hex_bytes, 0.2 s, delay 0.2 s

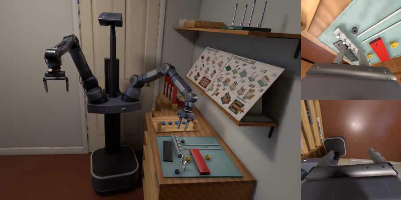R -574 423 1140, 0 100 0, -96 0 -29, 110. L 260 645 1126, -21 94 -27, 78 0 -62, 42. Base. Camera 772, 2 37 93, 100 -7 0

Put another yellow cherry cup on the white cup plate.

7F87FC7FC8008008000008067FD7FB8008008009EAAA177D807
